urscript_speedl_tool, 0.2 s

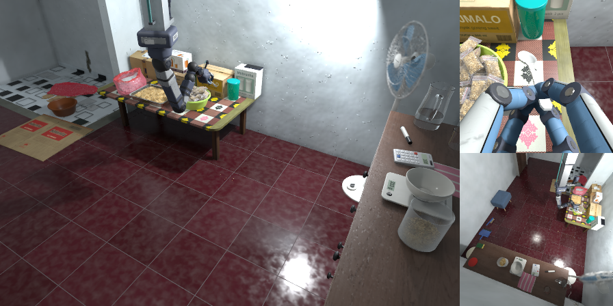R -129 880 2099, 40 64 66, 37 54 -75, 0, tips 0 -4 143, 6 -2 144, -3 6 146, -9 -1 145. Base. Camera 1172, 1 59 81, 100 -2 0

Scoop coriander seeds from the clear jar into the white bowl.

speedl(in_tool([0.055, -0.053, -0.064, 0.00, 0.00, 0.00]), a=5)
rq_move(255)
set_thumb([0.000, 0.000, 0.000])
set_index([0.004, 0.007, 0.005])
set_middle([-0.001, -0.004, -0.005])
set_ring([0.000, 0.000, 0.000])
set_base([0.000, 0.000, 0.00])
